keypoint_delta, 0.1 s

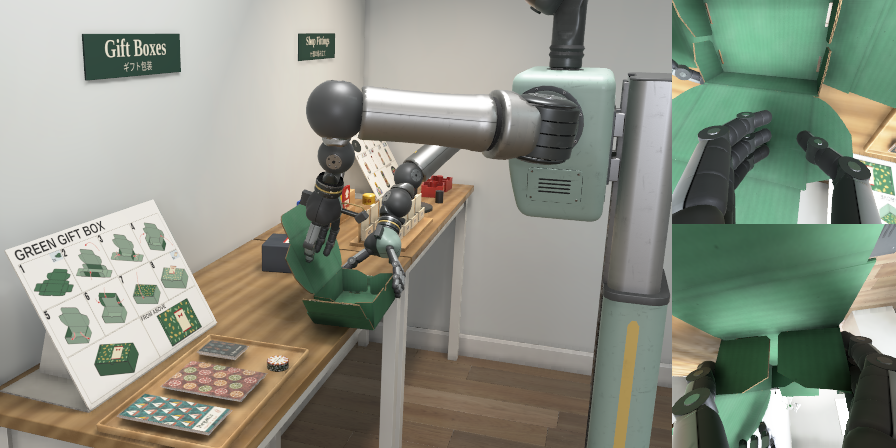R 91 591 1708, -30 70 -65, 91 0 -42, 126, tips 0 -86 139, 23 67 146, 0 71 147, -23 72 147. L -40 473 1582, -19 95 25, -33 18 -93, 29, tips 0 24 145, 23 -23 147, 0 -22 147, -23 -24 147. Base. Camera 1408, 0 25 97, 100 -2 0

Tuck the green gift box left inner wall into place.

R501501500505500498498501503t500511506i500488502m500498501r500497500 L506499493496500495499499503t500500500i500500500m500500500r500501500 B500500500
